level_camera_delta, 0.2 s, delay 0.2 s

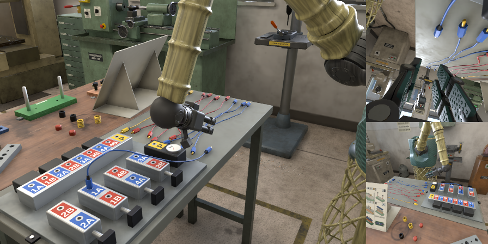R 65 430 908, 47 50 72, -84 1 54, 32. Camera 548, 0 42 91, 100 1 0

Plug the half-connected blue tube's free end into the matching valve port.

R502540500504475499500
